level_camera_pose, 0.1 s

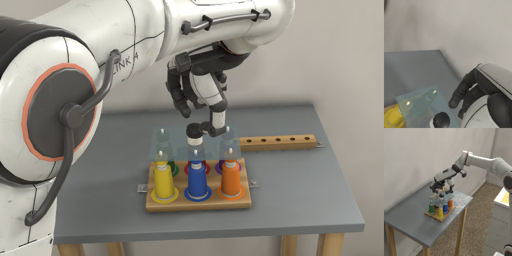R -15 478 729, 0 100 1, -54 -1 84, 26, tips 23 32 156, 24 98 156, 9 62 105, -14 57 94, -30 56 84. Camera 627, -3 55 83, 100 5 0
R496620432500600501446499584026t500500500i500500500m500500500r500500500l500500500

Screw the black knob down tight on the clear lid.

R496620432500600501441499580024t500503499
